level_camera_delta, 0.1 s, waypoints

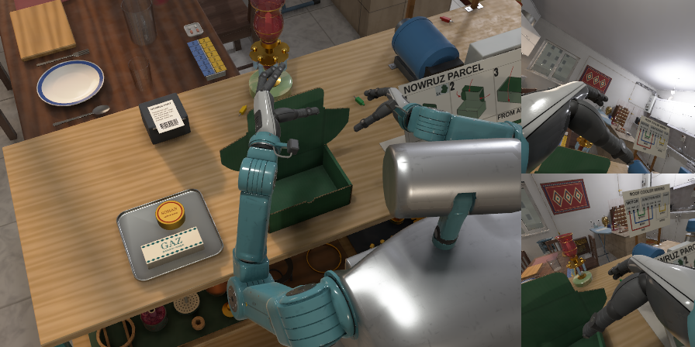R 212 1091 1065, -74 61 26, 33 0 94, 96, tips 15 -12 123, 21 106 124, 4 106 125. L 41 907 951, 71 12 69, 59 43 -68, 96, tips 15 12 123, 21 -106 124, 4 -106 125. Base. Camera 1367, -3 78 63, 100 4 0

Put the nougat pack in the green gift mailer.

R499502501500500500500i500500500m500500500 L499501499500500500500 B500500500
